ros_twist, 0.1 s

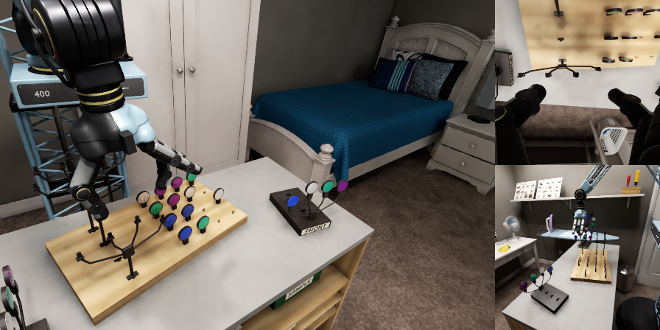R 681 59 243, -4 12 -99, -20 97 13, 93, tips 0 -59 176, 30 123 159, 0 57 178, -30 123 159. Base. Camera 1136 -12 573, -70 50 -51, 53 84 9

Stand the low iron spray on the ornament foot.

twist: {linear: {x: -0.001, y: -0.062, z: -0.097}, angular: {x: 0.05, y: -0.04, z: 0.25}}
gripper: {position: 0.094}
thumb: {thumb_x: 0.000, thumb_y: 0.000, thumb_z: 0.000}
index: {index_x: 0.000, index_y: 0.000, index_z: 0.000}
middle: {middle_x: 0.000, middle_y: 0.000, middle_z: 0.000}
ring: {ring_x: 0.000, ring_y: 0.000, ring_z: 0.000}
cmd_vel: {linear: {x: 0.000, y: 0.000}, angular: {z: 0.00}}
